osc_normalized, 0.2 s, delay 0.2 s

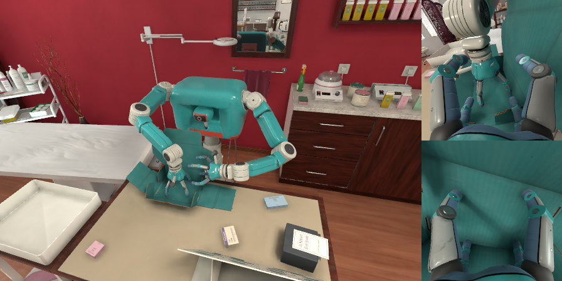R 492 -10 21, 0 0 -100, -46 -89 0, 126, tips 0 -69 124, 70 0 123, 0 70 123, -70 0 123. L 468 85 141, 1 -98 -19, -83 -12 54, 106, tips 0 60 123, 59 0 124, 0 -60 123, -59 0 123. Base. Camera 1163 422 817, -78 -29 -56, -32 95 -4

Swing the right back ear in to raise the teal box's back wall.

[0.000, 0.000, 0.000, 0.000, 0.000, 0.000, -0.94, 0.000, 0.000, 0.000, 0.000, 0.000, 0.000, 0.000, 0.000, 0.000, 0.000, 0.000, 0.000, 0.005, -0.002, -0.006, 0.003, 0.012, 0.006, -0.69, 0.000, 0.000, 0.000, 0.000, 0.000, 0.000, 0.000, 0.000, 0.000, 0.000, 0.000, 0.000, 0.000, 0.000, 0.000]
